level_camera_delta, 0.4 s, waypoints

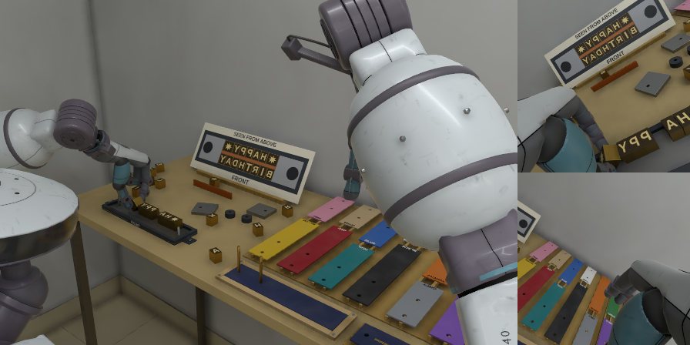R 176 275 670, 0 100 0, 64 0 77, 119, tips 21 -14 152, 30 130 154, 6 130 155. L -302 528 1104, 2 100 2, -57 3 -82, 8, tips 21 -39 153, 24 -78 154, 9 -56 79. Base. Camera 562, 0 38 92, 100 -1 0

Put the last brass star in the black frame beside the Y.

R500500500 L503502500500500500492t503490497i501510497m500501501 B500500500
